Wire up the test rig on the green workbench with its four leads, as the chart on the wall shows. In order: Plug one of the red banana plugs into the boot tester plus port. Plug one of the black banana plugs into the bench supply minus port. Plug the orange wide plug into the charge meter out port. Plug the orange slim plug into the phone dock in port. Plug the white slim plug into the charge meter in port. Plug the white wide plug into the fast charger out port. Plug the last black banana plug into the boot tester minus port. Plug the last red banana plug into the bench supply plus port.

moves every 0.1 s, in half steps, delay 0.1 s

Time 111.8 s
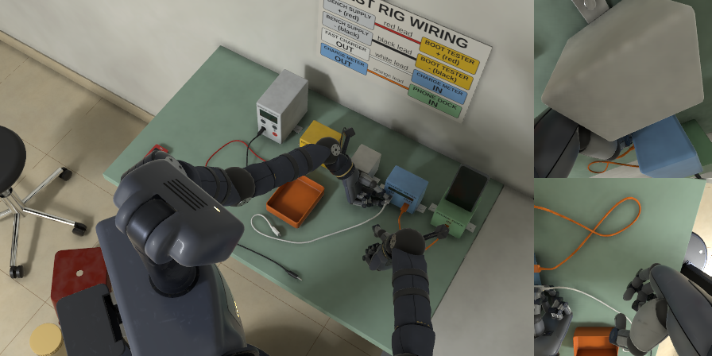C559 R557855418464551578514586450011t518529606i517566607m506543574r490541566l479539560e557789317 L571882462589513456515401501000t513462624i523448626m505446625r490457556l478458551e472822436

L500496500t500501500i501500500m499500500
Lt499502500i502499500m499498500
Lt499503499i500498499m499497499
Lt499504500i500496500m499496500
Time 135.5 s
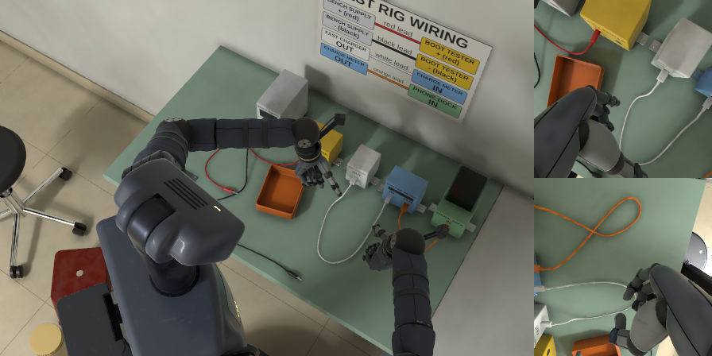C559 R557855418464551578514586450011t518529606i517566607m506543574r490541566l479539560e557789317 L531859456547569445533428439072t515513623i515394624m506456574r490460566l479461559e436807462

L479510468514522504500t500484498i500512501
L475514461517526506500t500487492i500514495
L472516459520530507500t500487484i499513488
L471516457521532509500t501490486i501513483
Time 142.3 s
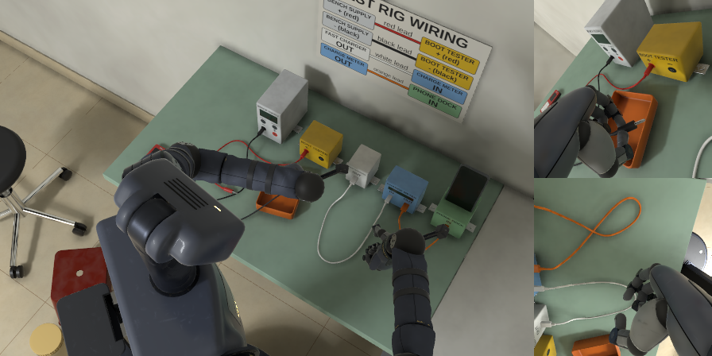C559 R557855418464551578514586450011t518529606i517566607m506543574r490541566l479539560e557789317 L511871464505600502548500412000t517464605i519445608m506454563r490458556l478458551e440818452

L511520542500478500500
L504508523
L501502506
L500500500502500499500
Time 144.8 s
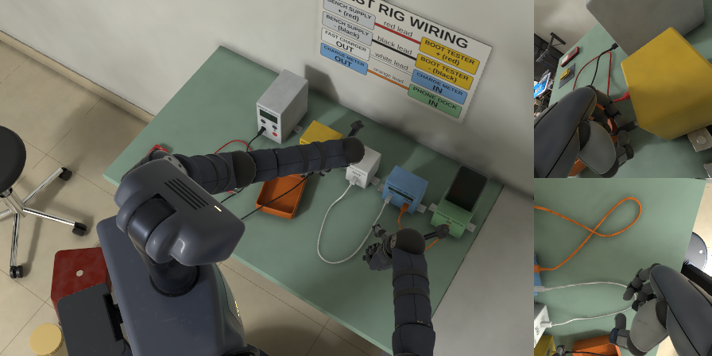C559 R557855418464551578514586450011t518529606i517566607m506543574r490541566l479539560e557789317 L521884484499600499590501457000t517464606i519445608m506454563r490457556l478458551e473816444

L502500503507506496500
L503500505507506496500
L503500505507506496500t504481490i505520484
L503500505
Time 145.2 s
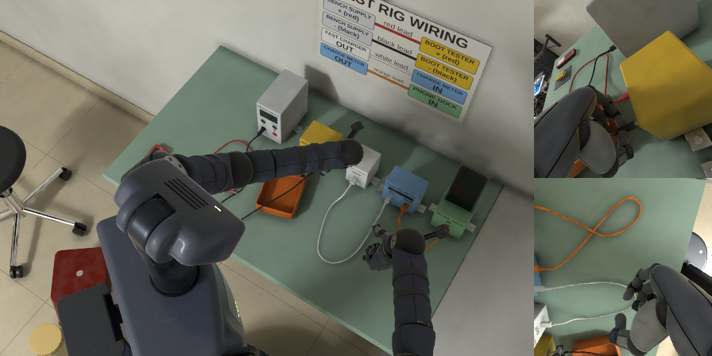C559 R557855418464551578514586450011t518529606i517566607m506543574r490541566l479539560e557789317 L521884485501600503589500454000t517464606i519445608m506454563r490457556l478458551e471817445

L503500505
L506500506
L504500507
hold
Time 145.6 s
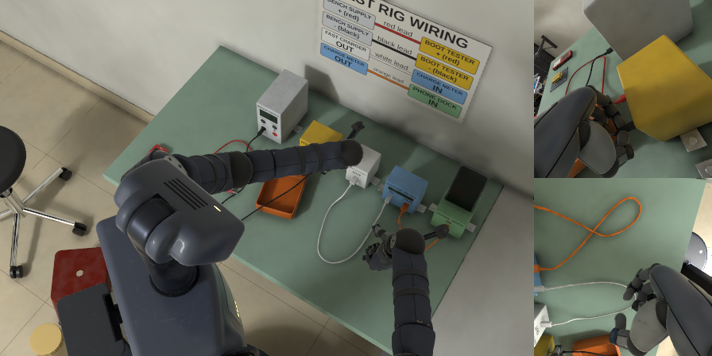C559 R557855418464551578514586450011t518529606i517566607m506543574r490541566l479539560e557789317 L522885487502600504588500453000t517464606i519445608m506455563r490457556l478458551e471817445

hold
L501500502
hold
hold
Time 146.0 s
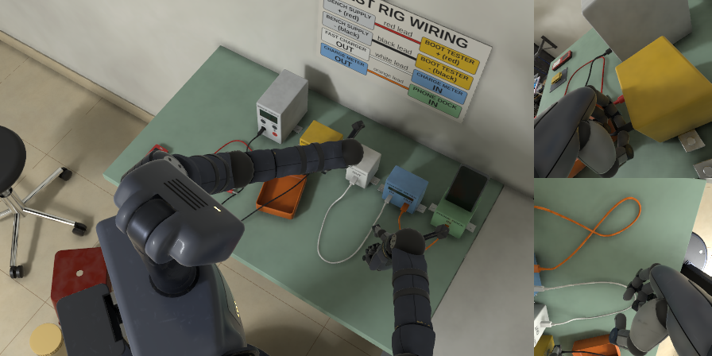C559 R557855418464551578514586450011t518529606i517566607m506543574r490541566l479539560e557789317 L522885487502600504588500453000t517464606i519445608m506455563r490457556l478458551e472816445

L500500504
L500502507
L503502510
L506500510
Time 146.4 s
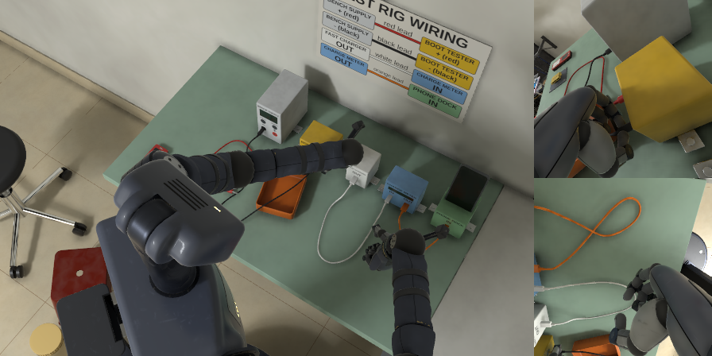C559 R557855418464551578514586450011t518529606i517566607m506543574r490541566l479539560e557789317 L522885487502600504588500453000t517464606i519445608m506455563r490457556l478458551e472816445

L507500512
L507500512
L507500512
L508498514
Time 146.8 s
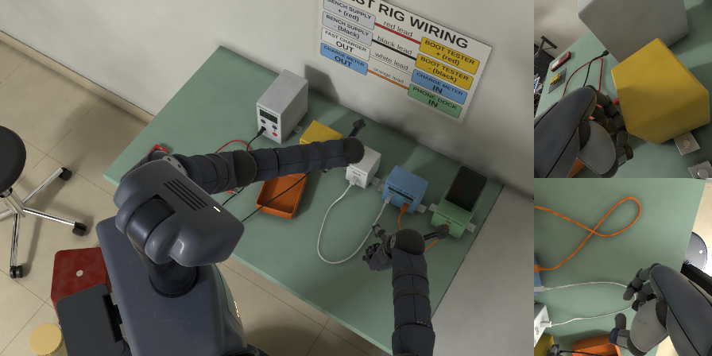C559 R557855418464551578514586450011t518529606i517566607m506543574r490541566l479539560e557789317 L523885488502600504588500453000t516464605i519445608m506455563r490457556l478458551e474815445

L511500515
L513500518
L514500520
L514500520t505480488i504519486
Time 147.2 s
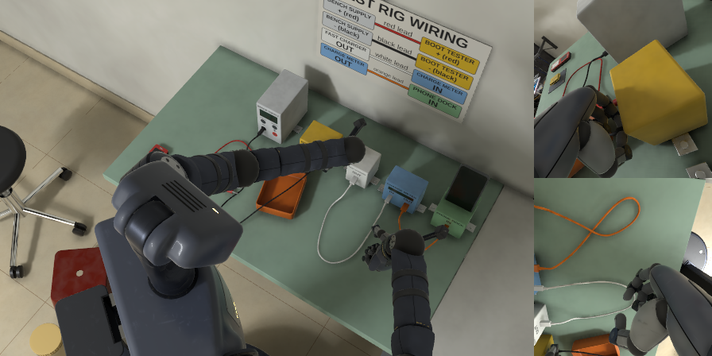C559 R556855418464551578514586450011t518529606i517566607m506543574r490541566l479539560e557789317 L524885489502600504588501453000t515464605i519445608m506455563r490457556l478458551e475814445

hold
hold
hold
L505500509
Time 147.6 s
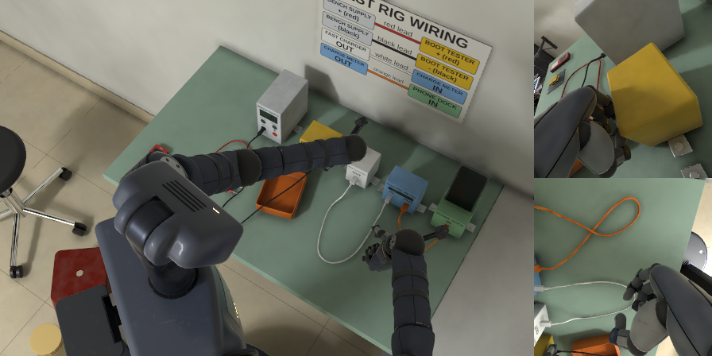C559 R557855418464551578514586450011t518529606i517566607m506543574r490541566l479539560e557789317 L524885490502600504588501453000t514464605i519445608m506455563r490457556l478458551e477814445

L502498503
L499498498
L498498497t504485492i503515490e490500506
L498500497t501495497i501506497e494498506
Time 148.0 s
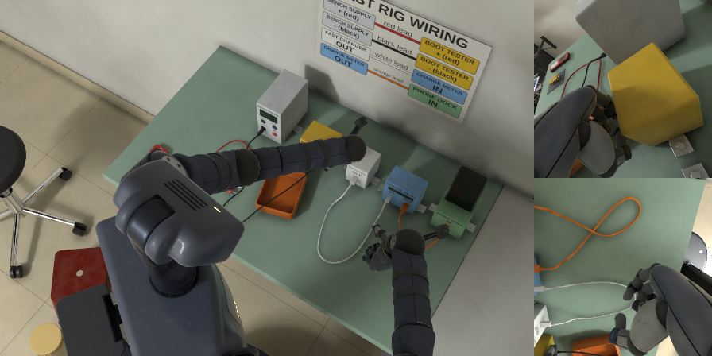C559 R557855418464551578514586450011t518529606i517566607m506543574r490541566l479539560e557789317 L524885490502600505588500453000t515464605i519445608m506455563r490457556l478458551e475815445

Lt499501500i500499500
Lt499502500i500498500
Lt499503500i500497500
L499500498t499504499i499497499
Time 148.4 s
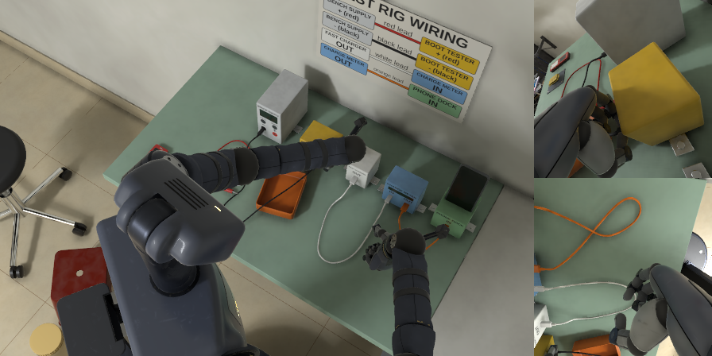C559 R557855418464551578514586450011t518529606i517566607m506543574r490541566l479539560e557789317 L524885490502600505588500453002t515466606i519443609m506455563r490457556l478458551e475814446

Lt501507500i499492499m500501505r500502504l501502503
Lt502505501m500502507r500501503l500501503
Lt503501501i500496500m500502507r500502507l501502505
Li500499500m500500506r500501504l500501503
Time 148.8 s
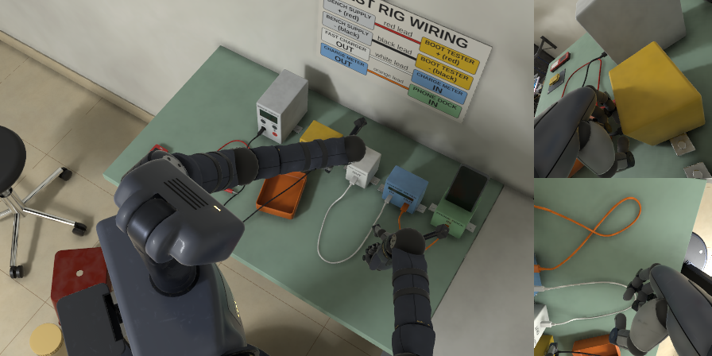C559 R557855418464551578514586450011t518529606i517566607m506543574r490541566l479539560e557789317 L524885489502600504588500453011t515472606i518436608m506456567r490459558l478459553e475814446

Lm500500505
Lr500500502l500500502
Lr500500502
Lr500500502
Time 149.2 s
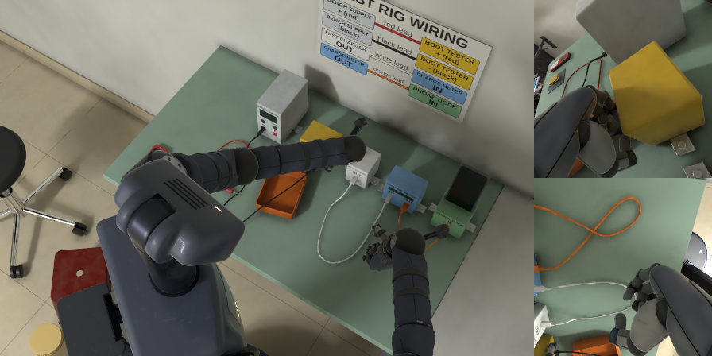C559 R557855418464551578514586450011t518529606i517566607m506543574r490541566l479539560e557789317 L524885489502600504588500453010t517471606i518435608m506457574r490460563l478460557e475814446

Lr500500502l500500502
Lr500500502
L499496498
L499480498l501500501
L497460495
L491436484503502498500
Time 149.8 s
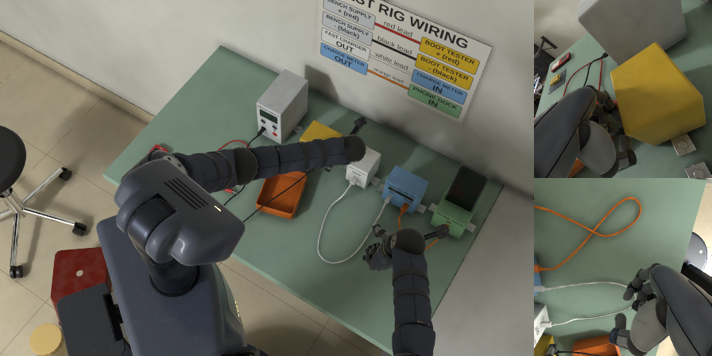C559 R557855418464551578514586450011t518529606i517566607m506543574r490541566l479539560e557789317 L524883489502600504588500453010t517471606i518435608m506457574r490460566l478461559e474815446

L483422475505504497500t500501500i499499500
L478430474505510497500e442490540
L474448478503512498500e444454571
L467462480502514499500e448438578
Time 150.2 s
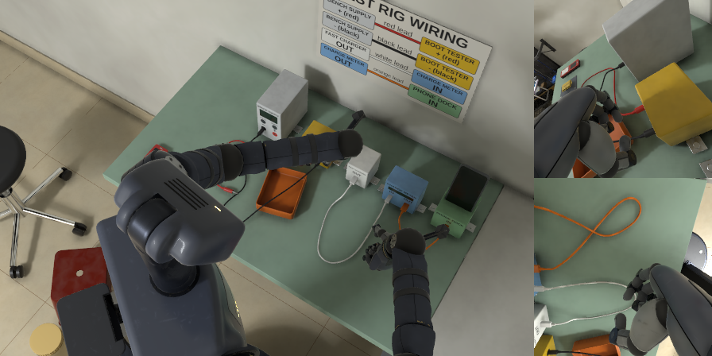C559 R557855418464551578514586450011t518529606i517566607m506543574r490541566l479539560e557789317 L521868485505600508586500450011t517471606i517434608m506457574r490460566l479461560e464815451

L459470482502518499500e446442566
L445482481500526500500e433456548
L435494484498532501500e422464536
L432504486497536502500
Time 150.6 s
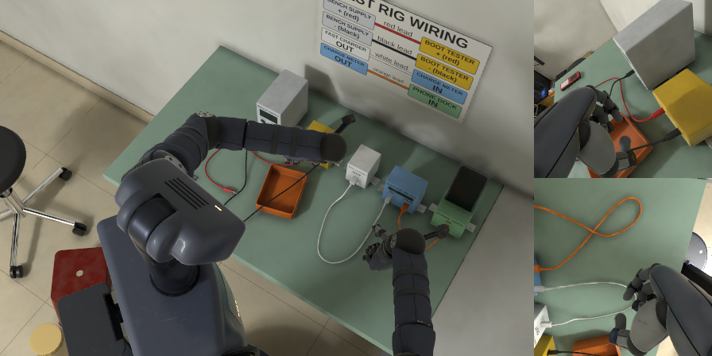C559 R557855418464551578513586450011t518529606i517566607m506543574r490541566l479539560e557789317 L513862481507599509578500438011t517472606i517434608m506457574r490460566l479461560e451804465

L434508490498538501500
L436512493498538501500
L436514493498536501500
L437514490499536503500
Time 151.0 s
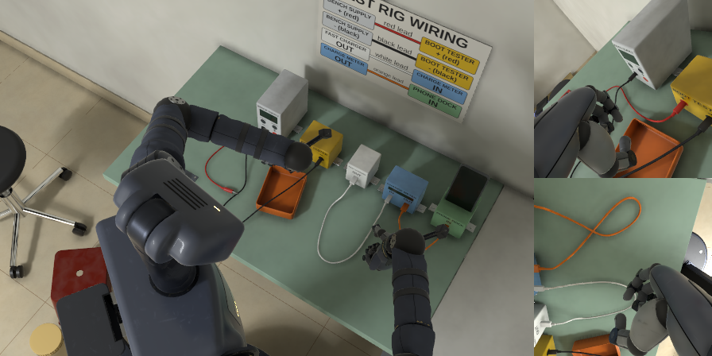C559 R557855418464551578514586450011t518529606i517566607m506543574r490541566l479539560e557789317 L499863479508599506558500419011t517472606i517434608m506457574r490460566l479461560e434796470

L437512490499536503500
L437514490498536501500
L436516493500536500500
L436520493500538500500
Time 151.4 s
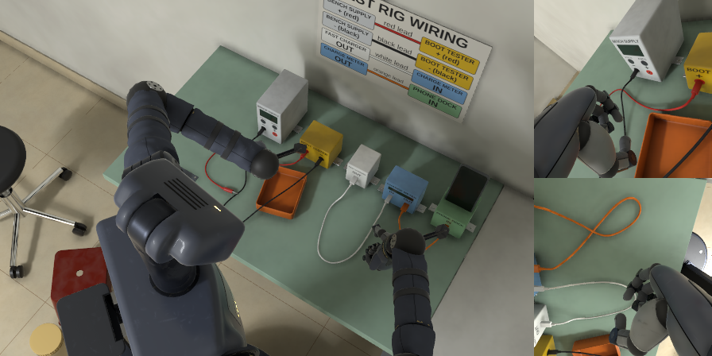C559 R557855418464551578514586450011t518529606i517566607m506543574r490541566l479539560e557789317 L485866477508600503535500406011t517472606i517434608m506457574r490460566l479461560e421785473

L438520492498538501500
L437522490499536503500
L437522490501536502500
L437522490500536500500
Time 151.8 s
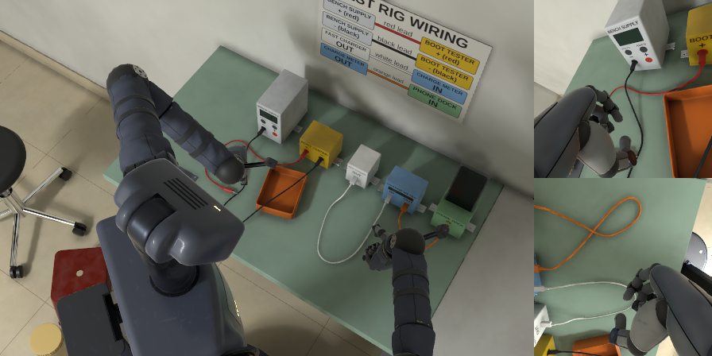C559 R557855418464551578514586450011t518529606i517566607m506543574r490541566l479539560e557789317 L471871475508600501507500400011t517472606i517434608m506457574r490460566l479461560e413772475

L437522490500536500500
L438524492500536500500
L445522493498532501500
L457516493498524501500
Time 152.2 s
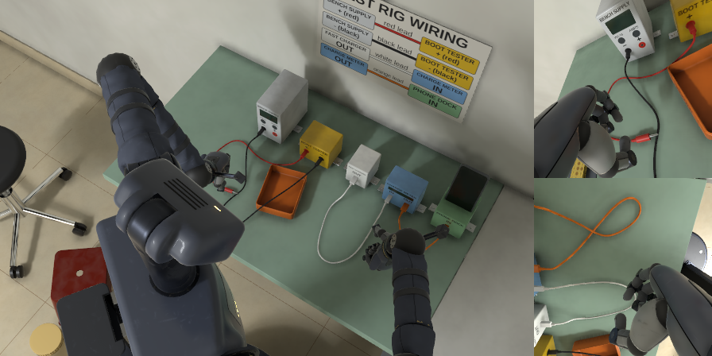C559 R557855418464551578514586450011t518529606i517566607m506543574r490541566l479539560e557789317 L458876473507600499480501402011t517472606i517434608m506457574r490460566l479461560e410764475

L472510495500516500500
L487504498
hold
hold
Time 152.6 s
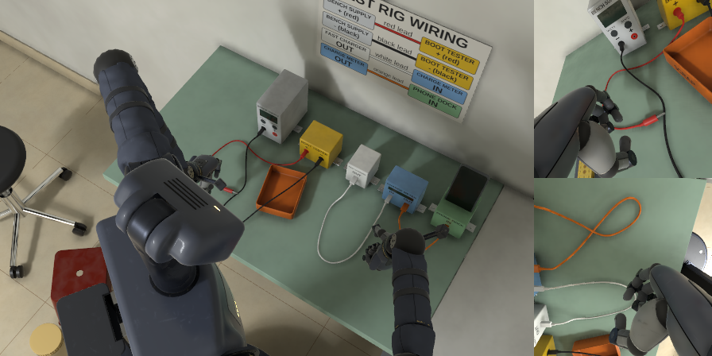C559 R557855418464551578514586450011t518529606i517566607m506543574r490541566l479539560e557789317 L451879472507600498468500405011t517472606i517434608m506457574r490460566l479461560e410762475

L516518504500504500500
L532538507500506500500
L534552506500508500500
L529554506500506500500
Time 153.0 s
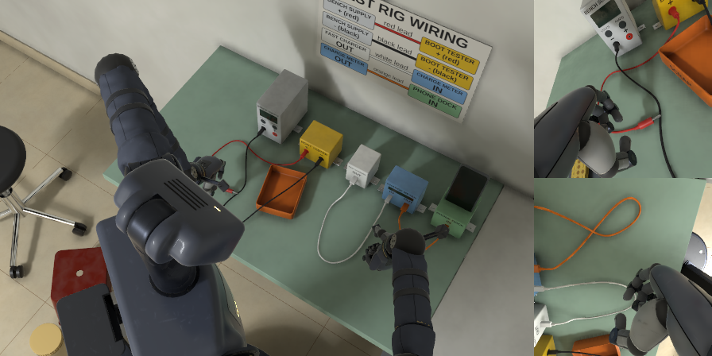C559 R557855418464551578514586450011t518529606i517566607m506543574r490541566l479539560e557789317 L454882473507600498466500406011t517472606i517434608m506457574r490460566l479461560e410766474

L518546503500504500500
L507534500
L499518498
L499506498
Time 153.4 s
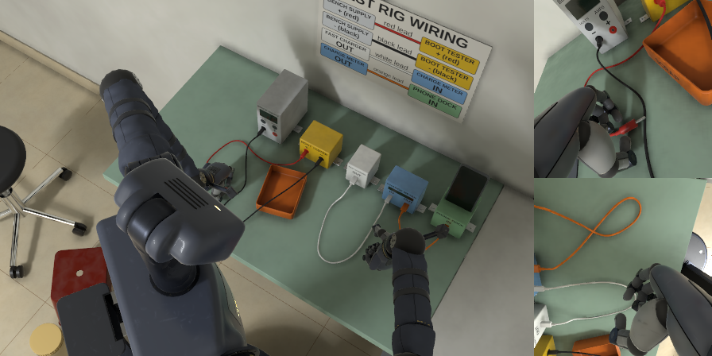C559 R557855418464551578514586450011t518529606i517566607m506543574r490541566l479539560e557789317 L458892473506600497462500407011t517472606i517434608m506457574r490460566l479461560e410776472

hold
L500500500t500496500i500504500
Lt500495500i500505500
hold
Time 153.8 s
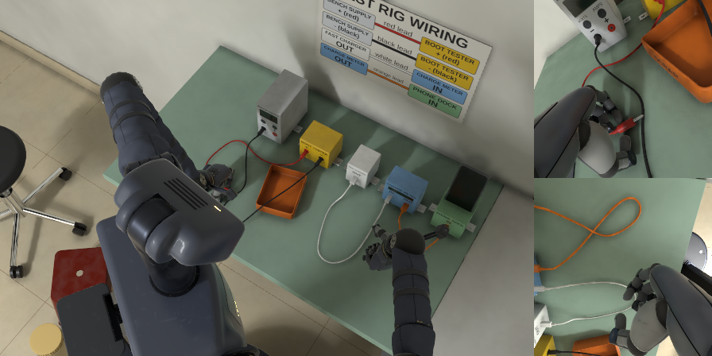C559 R557855418464551578514586450011t518529606i517566607m506543574r490541566l479539560e557789317 L458893473507600497462500407009t517470606i518435608m506457574r490460566l479461560e410777472

Li500505500
Li500505500
Lt500499500
Lt500498500i500505500
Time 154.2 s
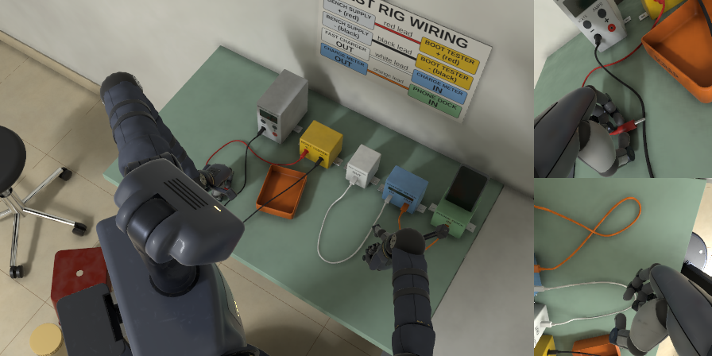C559 R557855418464551578514586450011t518529606i517566607m506543574r490541566l479539560e557789317 L458893473507600497463500407003t517467606i518441608m506457574r490460566l479461560e410777472

Lt500501500i500501500
Lt501499499i501502499m500500499r500500499l500500499
Lt501496497i501504497m500500497r500500497l500500497
Lt501494497i501505497
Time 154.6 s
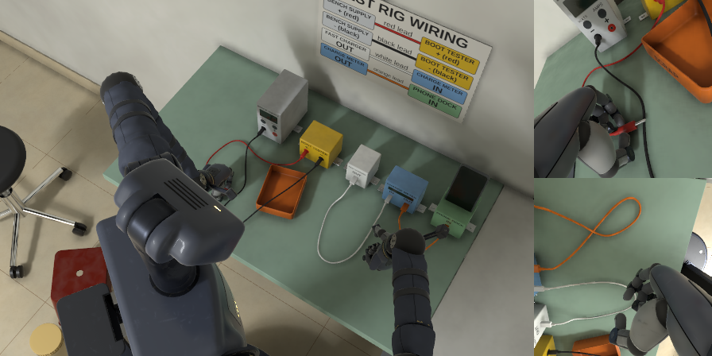C559 R557855418464551578514586450011t518529606i517566607m506543574r490541566l479539560e557789317 L458893473507600497463500407002t517467606i519443608m506457574r490460566l479461559e410777472

Lm500500497r500500497l501500497
Lt501495498i501506498m500500497r500500497l501499498
Lm500500497l501499498
Lm500500497r500500497l500500498
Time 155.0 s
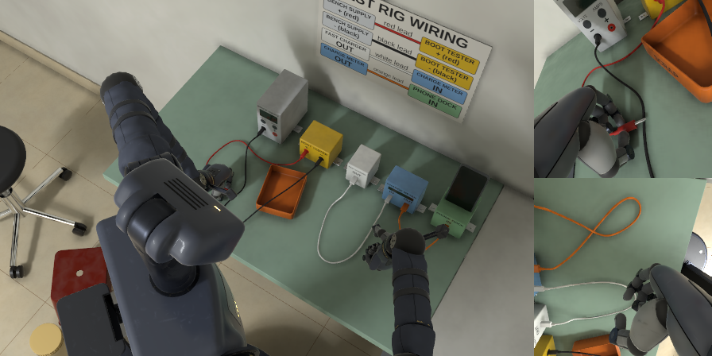C559 R557855418464551578514586450011t518529606i517566607m506543574r490541566l479539560e557789317 L458893473507600497463500407000t518465605i519444607m507456569r490460562l479460556e410777472

L500498500t500492497i501507496m500500497l500500498
L500486500500498500500t501485493i502513492m500500497r500499498l500500498
L501472502502494499500t502480488i504518487m500500497r500499498l500499498
L505454504504486500500t503480488m500499498
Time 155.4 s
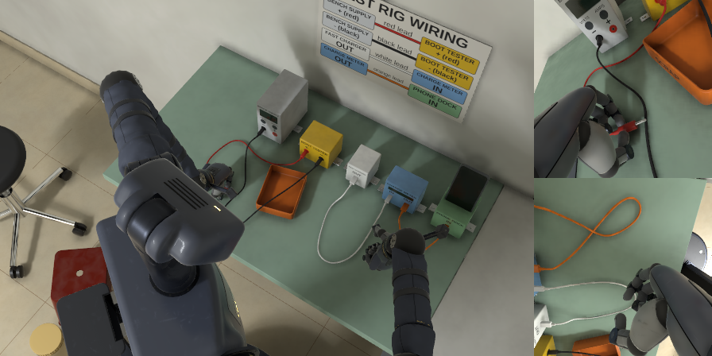C559 R557855418464551578514586450011t518529606i517566607m506543574r490541566l479539560e557789317 L458891473507600498464500407000t517464606i520444608m507456566r490459559l479460553e410776472

L507442508507478500500i503519487m500499498r500499498l500499498
L512448514509470499500
L519464517509466499500
L523476519510466501500r499499499
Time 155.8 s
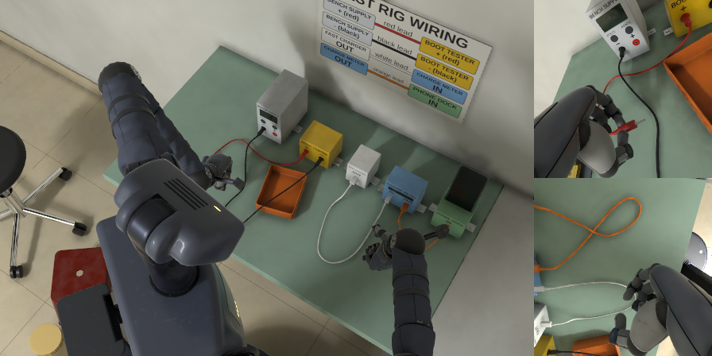C559 R557855418464551578514586450011t518529606i517566607m506543574r490541566l479539560e557789317 L460881476507600504481506402000t517464605i519444608m507455563r490458557l478459551e410771474

L523484519511466503500
L524490521511466503500
L524492521511466503500
L524494521511466503500
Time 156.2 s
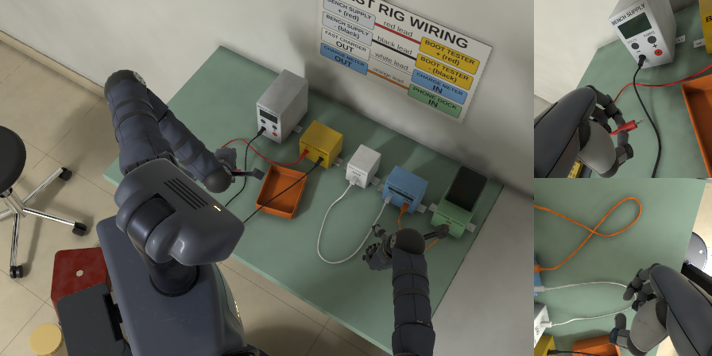C559 R557855418464551578514586450011t518529606i517566607m506543574r490541566l479539560e557789317 L465877481503599513506513401000t517464605i519444608m507455563r490458556l478458551e412777473

L525494523511466503500
L525494523510466501500
L525494523510466501500
L525494523511466503500e536542491
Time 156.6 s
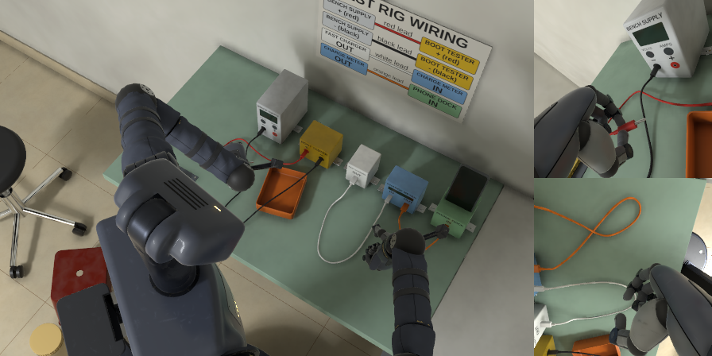C559 R557855418464551578514586450011t518529606i517566607m506543574r490541566l479539560e557789317 L470876486498598521531520407000t517464605i519444608m507455563r490458556l478458551e416786471

L526494522511466503500
L526496522511468503500
L523496519509468504500
L519496517508474502500
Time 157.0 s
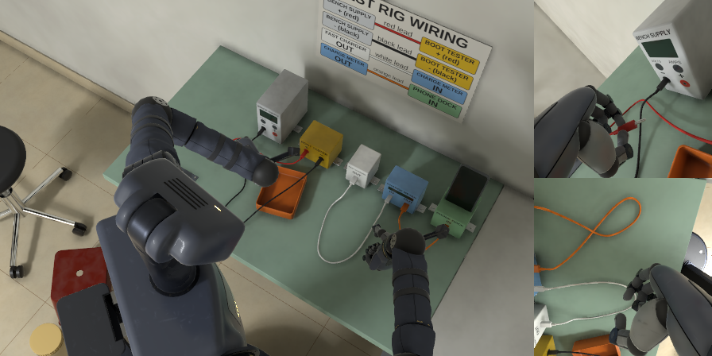C559 R557855418464551578514586450011t518529606i517566607m506543574r490541566l479539560e557789317 L475875491490596526552528419000t517464605i519444608m507455563r490458556l478458551e424795469

L513496511505482501500
L506498506503492501500
L503498501502498499500
hold
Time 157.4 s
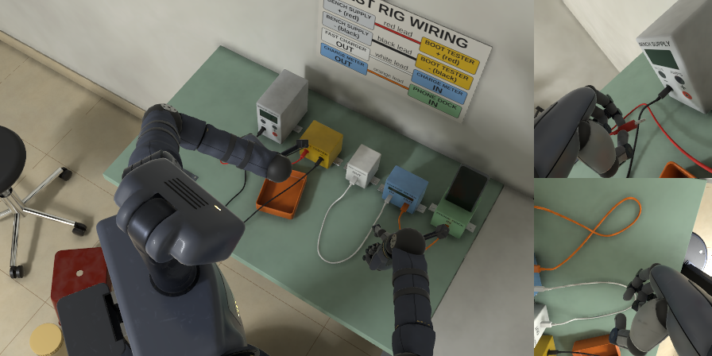C559 R557855418464551578514586450011t518529606i517566607m506543574r490541566l479539560e557789317 L477874493486595528560531426000t517464605i519444608m507455563r490458556l478458551e429800467

hold
L504506507500492500500
L508514514500484500500
L515522522502476499500
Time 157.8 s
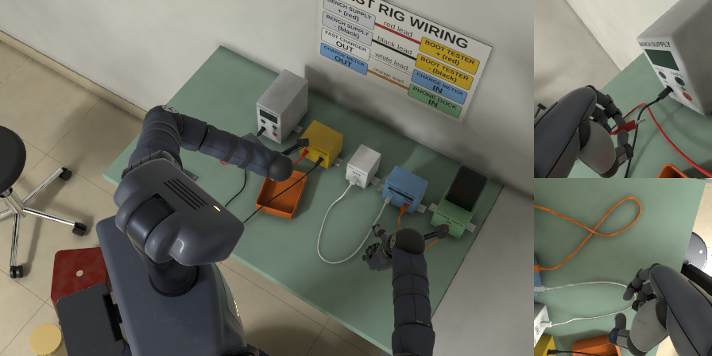C559 R557855418464551578514586450011t518529606i517566607m506543574r490541566l479539560e557789317 L478875494485595528563531429000t517464605i519444608m507455563r490458556l478458551e430801467

L519526526502470499500
L523528528502466499500
L523528528502466499500
L521526529502470499500
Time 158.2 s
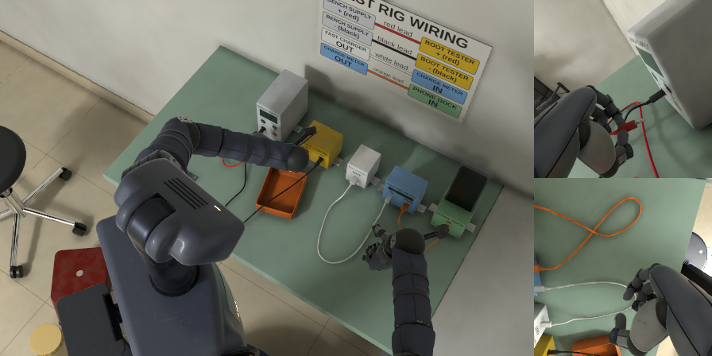C559 R557855418464551578514586450011t518529606i517566607m506543574r490541566l479539560e557789317 L482881500480595525578531445000t517464605i519444608m507455563r490458556l478458551e439807463

L520520530502476499500
L518510527502486499500
L515502522t504481489i504520486m500499499r500499499
L508498514
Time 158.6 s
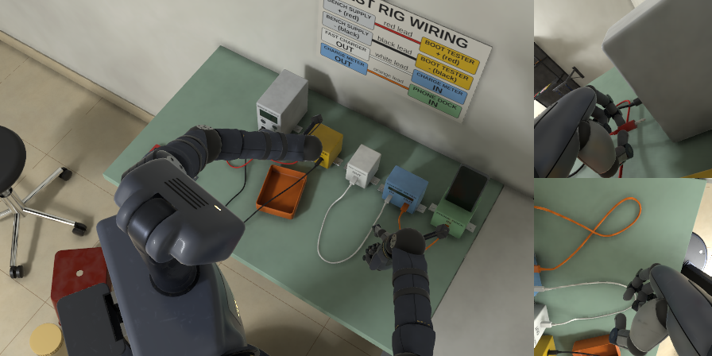C559 R557855418464551578514586450011t518529606i517566607m506543574r490541566l479539560e557789317 L486885505476595522585531458000t517464605i519444608m507455563r490458556l478458551e452811459

hold
hold
hold
hold
L501500502
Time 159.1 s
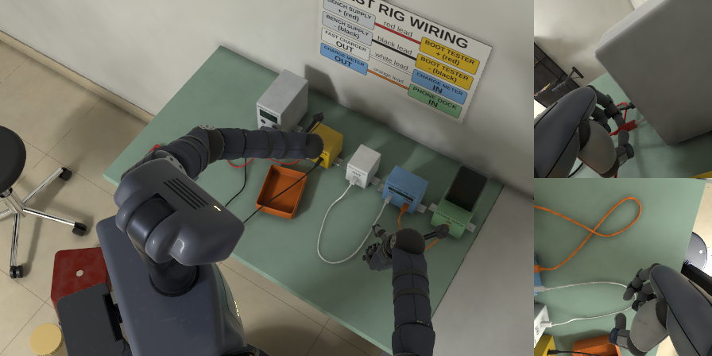C559 R557855418464551578514586450011t518529606i517566607m506543574r490541566l479539560e557789317 L487885507477595522585531458000t518464606i519444608m507454562r490457556l478458551e454810459

L504500502500502500500
L504500502500504500500
L502500503
L503500505
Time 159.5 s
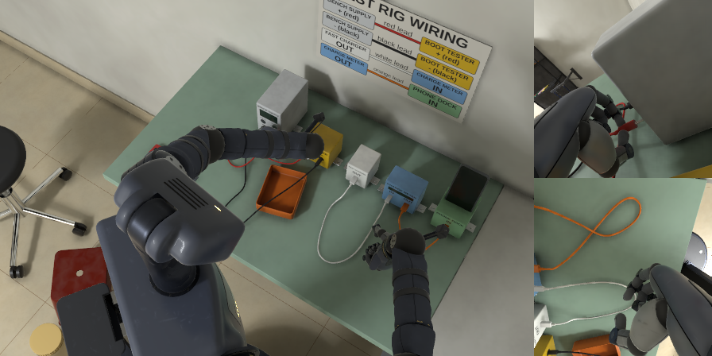C559 R557855418464551578514586450011t518529606i517566607m506543574r490541566l479539560e557789317 L487885507477595523584531456000t518464606i519444608m507454562r490457556l478458551e454810459

L505500504
L506500506
L504498507
hold
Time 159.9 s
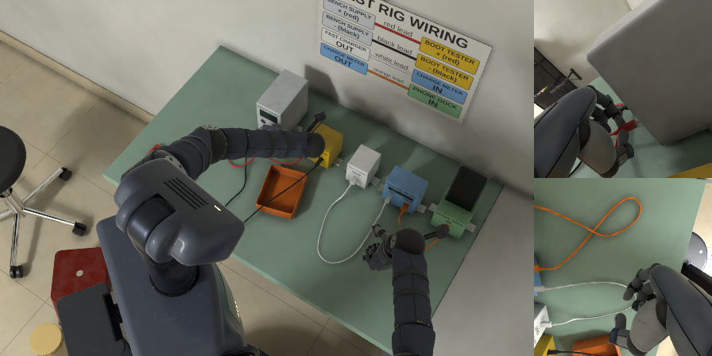C559 R557855418464551578514586450011t518529606i517566607m506543574r490541566l479539560e557789317 L488885508477595523584531456000t518464605i519444608m507454562r490457556l478458551e456810458

hold
L501500502
hold
hold
L500500504
